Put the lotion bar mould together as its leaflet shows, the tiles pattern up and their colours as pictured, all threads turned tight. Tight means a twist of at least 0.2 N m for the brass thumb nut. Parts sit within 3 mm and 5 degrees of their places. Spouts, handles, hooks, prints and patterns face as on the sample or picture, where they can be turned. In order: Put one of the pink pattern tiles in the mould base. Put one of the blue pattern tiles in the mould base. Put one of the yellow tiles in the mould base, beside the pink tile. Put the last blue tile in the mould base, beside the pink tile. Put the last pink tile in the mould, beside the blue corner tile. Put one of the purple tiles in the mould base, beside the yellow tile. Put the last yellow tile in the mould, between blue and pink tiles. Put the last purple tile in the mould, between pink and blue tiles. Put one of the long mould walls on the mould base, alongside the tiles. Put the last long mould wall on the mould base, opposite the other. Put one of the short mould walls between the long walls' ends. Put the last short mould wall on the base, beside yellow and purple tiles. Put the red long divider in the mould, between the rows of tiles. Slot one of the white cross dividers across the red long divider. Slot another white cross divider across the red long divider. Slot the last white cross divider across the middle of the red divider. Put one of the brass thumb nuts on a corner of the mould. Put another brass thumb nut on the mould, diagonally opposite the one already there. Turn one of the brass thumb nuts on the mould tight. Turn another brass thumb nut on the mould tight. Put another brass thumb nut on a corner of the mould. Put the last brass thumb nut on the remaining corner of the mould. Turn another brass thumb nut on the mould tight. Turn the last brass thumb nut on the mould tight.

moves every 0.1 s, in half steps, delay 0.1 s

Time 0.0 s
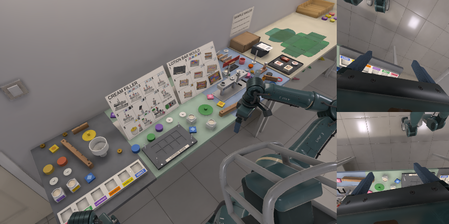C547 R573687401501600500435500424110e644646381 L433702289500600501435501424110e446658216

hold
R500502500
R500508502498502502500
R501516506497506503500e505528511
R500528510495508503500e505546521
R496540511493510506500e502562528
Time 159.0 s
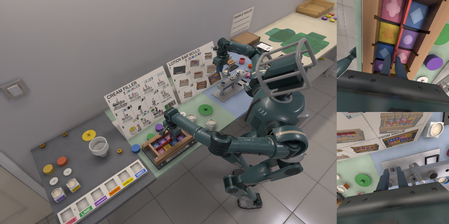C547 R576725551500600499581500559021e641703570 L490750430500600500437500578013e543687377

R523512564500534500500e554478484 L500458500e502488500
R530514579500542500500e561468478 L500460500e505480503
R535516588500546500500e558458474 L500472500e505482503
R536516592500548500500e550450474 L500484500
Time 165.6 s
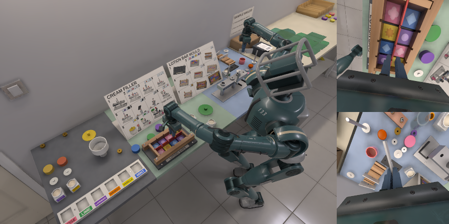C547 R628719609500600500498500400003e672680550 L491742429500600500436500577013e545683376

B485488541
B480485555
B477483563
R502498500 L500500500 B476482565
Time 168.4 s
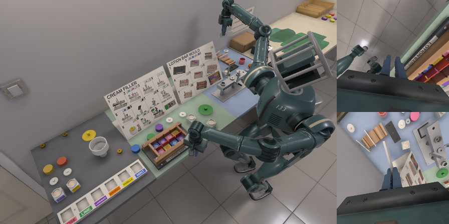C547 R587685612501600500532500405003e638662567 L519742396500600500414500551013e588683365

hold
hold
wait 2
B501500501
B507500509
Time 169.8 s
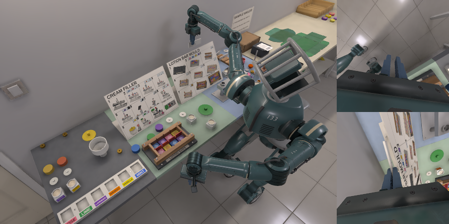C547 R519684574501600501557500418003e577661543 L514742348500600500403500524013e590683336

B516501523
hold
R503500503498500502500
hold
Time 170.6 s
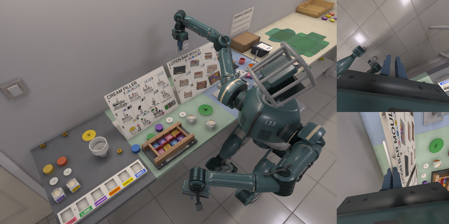C547 R507684564500600500562500421003e570662539 L515742338500600500402500519013e591683332

R504504474
R507508451
R511512432
R514514417
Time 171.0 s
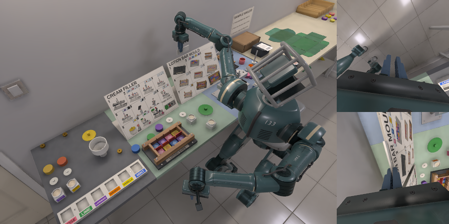C547 R508686556500600501562500421003e575662540 L515742338500600500402500519013e590683332

R515518406498498500500
R514528409498492500500
R513540415500486500500e520518508
R514556425500476500500
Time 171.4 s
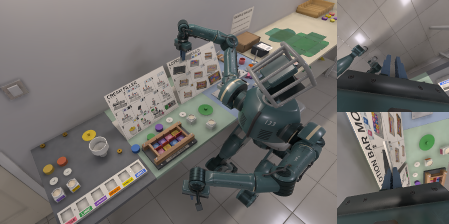C547 R511692536500600501565501424003e582664540 L515742338500600500402500519013e590683332

R513570433498466500500
R514580437498460498500
R513584440500458498500
R513584442500456500500
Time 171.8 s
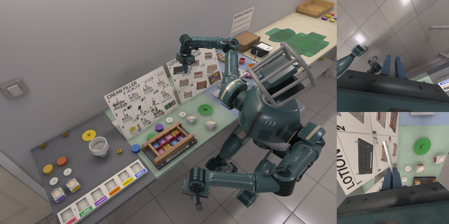C547 R515708521500600500582500443003e584671544 L515742338500600500402500519013e590683332

R514584444498456500500e496542517
R511582442498458500500e487538515
R507576439500458500500e476526512
R499560433500462500500e455516508
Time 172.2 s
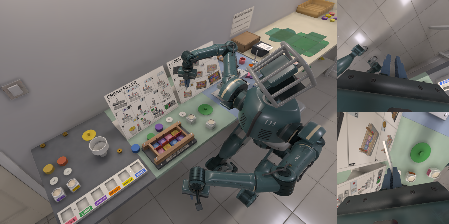C547 R518727508500600500596500474003e581679547 L515742338500600500402500519013e591683332

R487544427500466500500e433510505
R473526418500470500500e405508499
R463512410500474500500e383514492
R458504407500476500500e370524480
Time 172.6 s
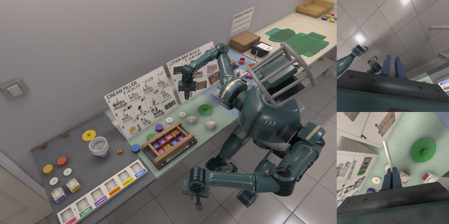C547 R514735491500600500600500499003e561681546 L515742338500600500402500519013e590683332

R458502405498478500500e370538468
R458502405498478500500e368558454
R457500403500476500500
R458500405500476500500
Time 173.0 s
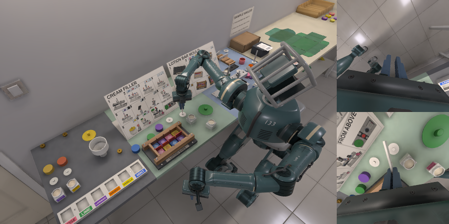C547 R505735470501600500599499517003e531694536 L515742338500600500402500519013e590683332

R458502405500476500500
R457504403500476500500e407572398
R457502403500476500500e425538398
R458500405498476502500e441508405
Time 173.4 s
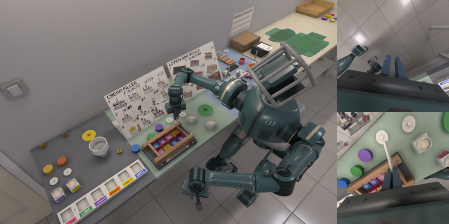C547 R495736449501600500594499535003e510709513 L515742338500600500402500519013e590683332

R458500405498476502500e454492414
R458502405498476500500e463480418
R458504407498476500500e470472421
R462508416500478500500e475464428
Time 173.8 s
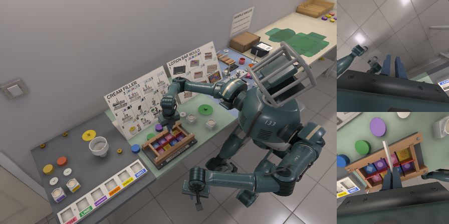C547 R486736428501600500586499551003e501705494 L515741338500600500402500519013e590682332

R467512428500482502500e484474438
R476516448498486502500e490486457
R485522471498492500500
R493522487498496500500
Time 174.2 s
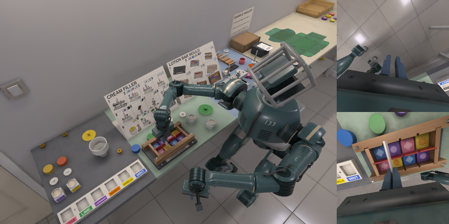C547 R480739414500600501579499562003e498702483 L515741338500600500402499519013e591683332

R497516497
hold
R500502500
hold
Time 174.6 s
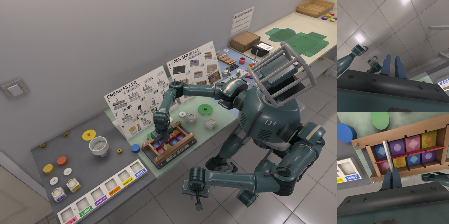C547 R479742413500600500578500563003e498703483 L515742338500600500402500519013e590683332

hold
R502502500
R502504500
R500510502
R500514502
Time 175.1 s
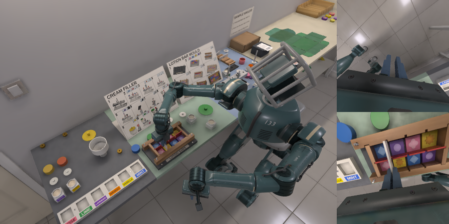C547 R480742413500600500578500563003e498703484 L515742338500600500402500519013e590683332

R500514500
R500512500
R500510500
R500506500
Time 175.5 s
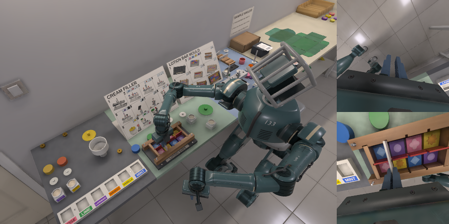C547 R480745413500600500578500563003e499704484 L515742338500600500402500519013e590683332

R500502500
hold
hold
R500504500
R500510500
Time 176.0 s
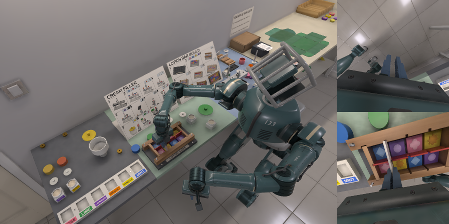C547 R480746413500600500578500563003e499704484 L515742338500600500402500519013e590683332

R500518500
R500520500
R500516500
R500508500
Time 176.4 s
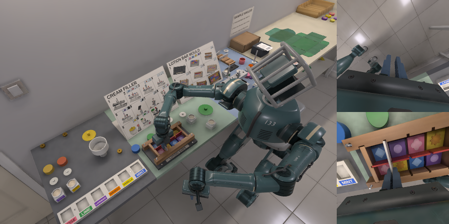C547 R480750413500600500578500563003e499706484 L515742338500600500402500519013e590683332

hold
hold
R500502500
R500504500
R500508500
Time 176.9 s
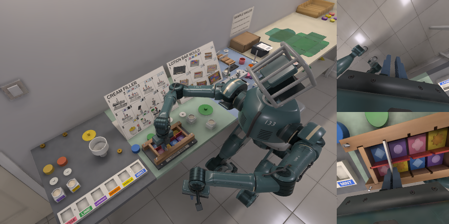C547 R480750413500600500578500563003e499706485 L515742338500600500402500519013e590683332

R500510500
R500512500
R500512500
R500510500
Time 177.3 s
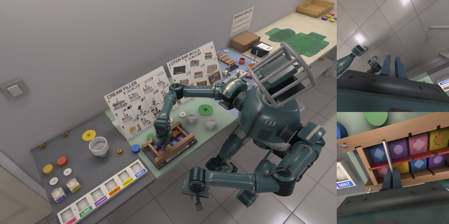C547 R480753413500600500578500563003e499707485 L515742338500600500402500519013e590683332

hold
R500502500
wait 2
R500502500500500500510
hold
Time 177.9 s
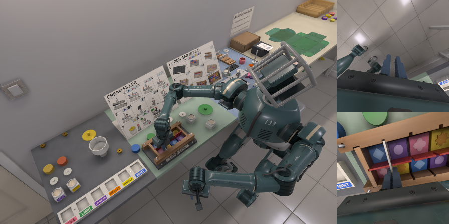C547 R480754413500600500578500563003e499707485 L515742338500600500402500519013e590683332

R498500500
hold
R500498500
hold
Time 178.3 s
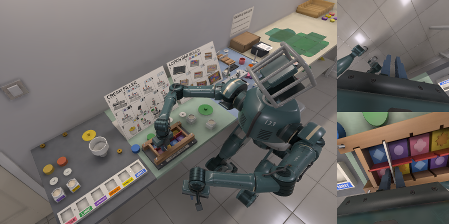C547 R480754413500600500578500563013e499707485 L515742338500600500402500519013e590683332

hold
hold
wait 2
R500490500
R502476500
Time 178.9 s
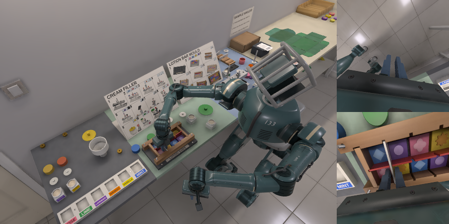C547 R480753413500600500578500563013e499707485 L515742338500600500402500519013e590683332

R505458497
R513442493
R525430484
R537426475500498500500e497460478 Le498500500
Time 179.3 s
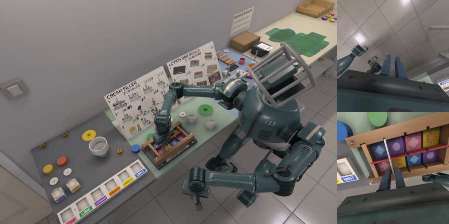C547 R483741411500600500578500563013e498703483 L515742338500600500402500519013e590683332

R550430468500496500500e499442478
R557432464500496500500e502430475
R561432461500496500500e506428466
R565434461500496500500e510430465
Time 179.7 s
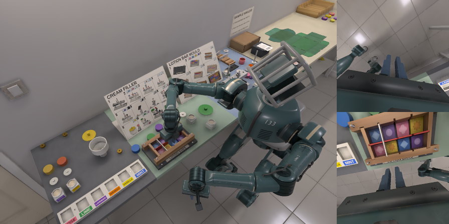C547 R495725404500600500576500565013e499688476 L515742338500600500402500519013e590683332

R565434461500496498500e516426463
R563434461500496498500e522424462
R562434459500496500500e526430461
R561436461e530432462
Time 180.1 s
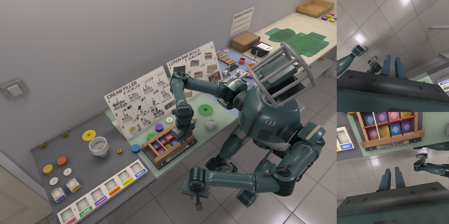C547 R509710395500600500574500567013e503672468 L515742338500600500402500519013e590683332

R556442465498498500500e533438464
R549452470498496500500e533446472
R532466480e524464480
R520478487e513482487
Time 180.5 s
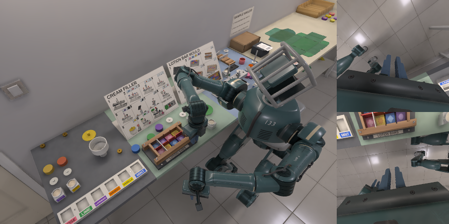C547 R519700389499600500573500569013e510660462 L515742338500600500402500519013e590683332

R509490494
hold
hold
B499500499
B497500492
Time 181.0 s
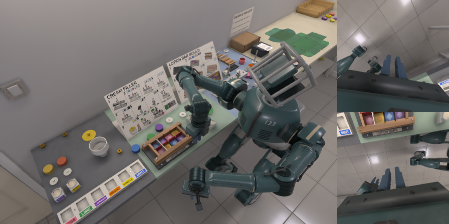C547 R521699388500600500573500568013e511660461 L515742338500600500402500519013e590683332

B494501480
R500500502 B489503465
B485504453
B482504443
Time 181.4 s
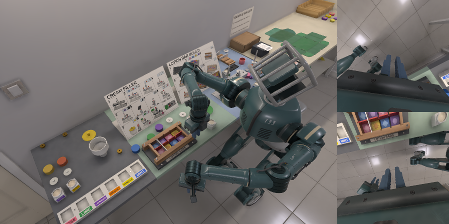C547 R521699400500600500579500561013e518660473 L510742351500600500404500528013e585683337

B480504435
B478505430
B477505428
B478505430
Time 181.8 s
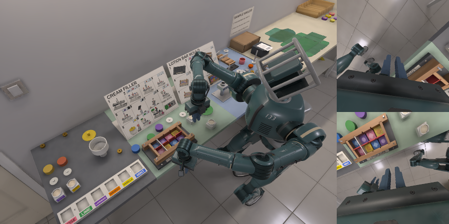C547 R524699426500600500590500543013e537660498 L504742380500600500412500548013e574683351

B480505435
B483504443
B486503453
B489502465
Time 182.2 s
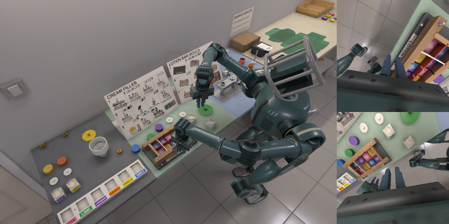C547 R532699447499600500597501526013e557660516 L504741405500600500422500563013e567683364

B493502478
B497500491
B499497491
B498493479
